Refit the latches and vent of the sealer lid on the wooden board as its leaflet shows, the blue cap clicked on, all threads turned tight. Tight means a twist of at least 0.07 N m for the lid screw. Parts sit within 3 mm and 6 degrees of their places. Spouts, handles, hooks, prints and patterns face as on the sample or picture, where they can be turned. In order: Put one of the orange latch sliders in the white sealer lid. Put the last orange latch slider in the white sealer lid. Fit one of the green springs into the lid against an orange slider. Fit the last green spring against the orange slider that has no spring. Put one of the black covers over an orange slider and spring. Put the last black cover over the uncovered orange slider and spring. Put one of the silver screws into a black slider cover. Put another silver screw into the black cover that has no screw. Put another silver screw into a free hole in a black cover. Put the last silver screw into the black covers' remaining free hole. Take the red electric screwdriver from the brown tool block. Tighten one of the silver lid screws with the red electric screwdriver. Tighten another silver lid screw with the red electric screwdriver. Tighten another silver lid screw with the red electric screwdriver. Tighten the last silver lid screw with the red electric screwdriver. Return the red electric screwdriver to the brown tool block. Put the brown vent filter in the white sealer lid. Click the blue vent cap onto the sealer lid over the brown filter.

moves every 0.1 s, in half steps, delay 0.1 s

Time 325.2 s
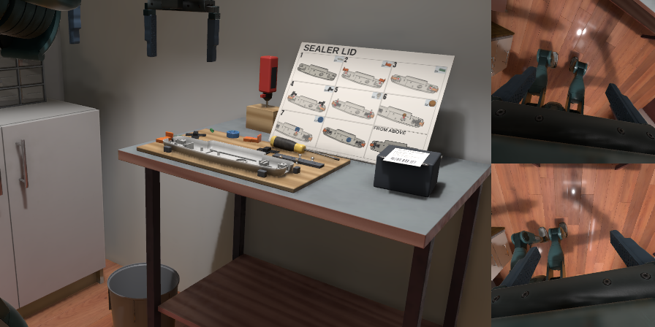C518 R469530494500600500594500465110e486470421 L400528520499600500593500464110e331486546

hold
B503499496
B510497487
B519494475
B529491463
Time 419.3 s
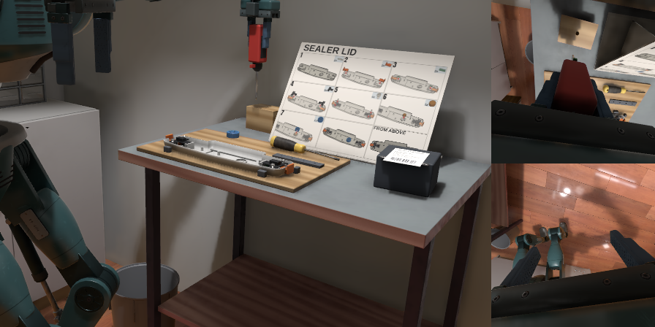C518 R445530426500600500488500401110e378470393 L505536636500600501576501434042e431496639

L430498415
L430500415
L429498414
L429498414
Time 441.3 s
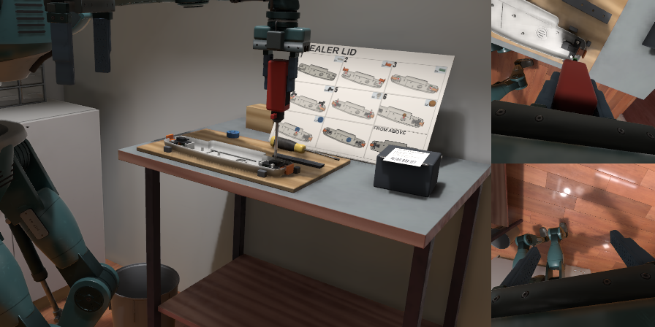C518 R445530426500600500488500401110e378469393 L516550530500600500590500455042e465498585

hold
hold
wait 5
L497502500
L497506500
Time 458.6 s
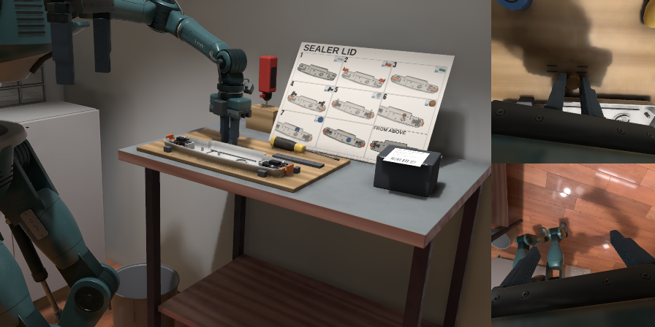C518 R445530426500600500488500401110e378469393 L490596582500600500568500427022e440516632

hold
L500480500
L503458497
L508444481
L518444463
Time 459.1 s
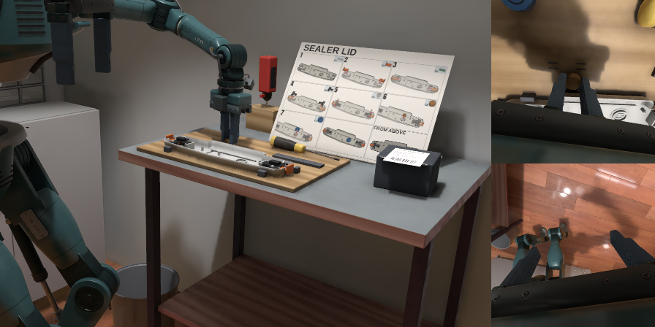C518 R445530426500600500488500401110e378469393 L491590581500600500568500427022e440514632

L530466436
L538490417e557496438
L539508413
L537516422
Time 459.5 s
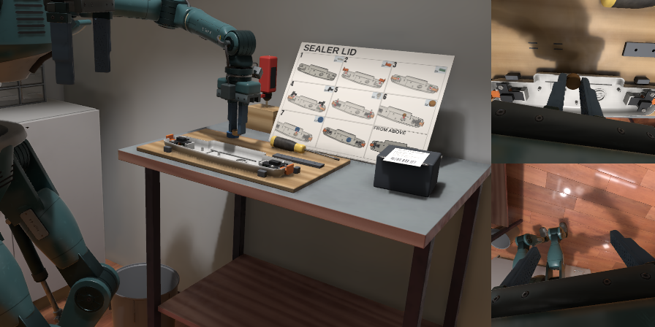C518 R445530426500600500488500401110e378469393 L497584567500600500568500427022e451513620

L527522439
L519524459
L510516479
hold
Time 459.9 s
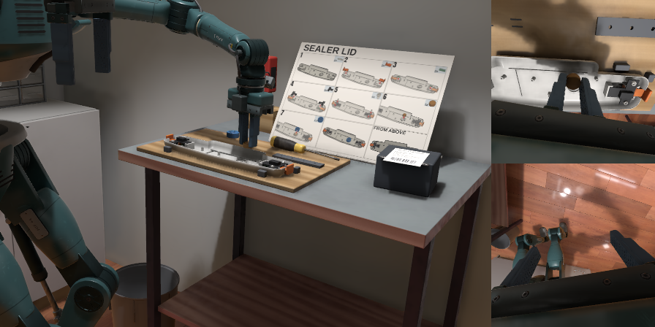C518 R445530426500600500488500401110e378469393 L503589555499600500568501427022e457516611

hold
L500500500
L500500497
L491502489
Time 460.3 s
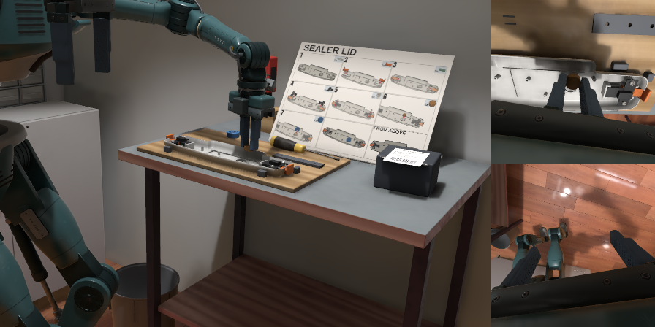C518 R445530426500600500488500401110e378469393 L503589554500600500568500427022e457516611

L481506482
L478512479
L481514482
L489516488
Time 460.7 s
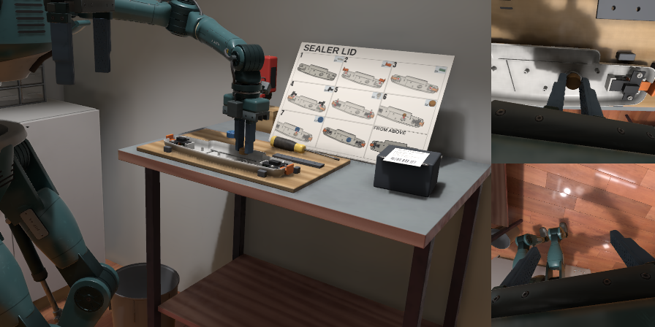C518 R445530426500600500488500401110e378469393 L499591550500600500568500427022e457517610

L495518496
L500518500
L500516500
L500510500
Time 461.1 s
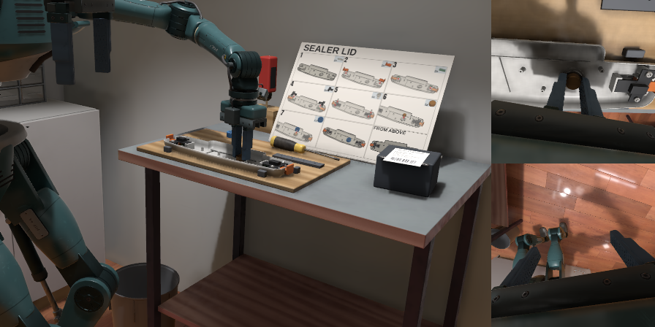C518 R445530426500600500488500401110e378469393 L498595550500600500568500427022e457519609

hold
hold
L500500500500500500511
hold
hold
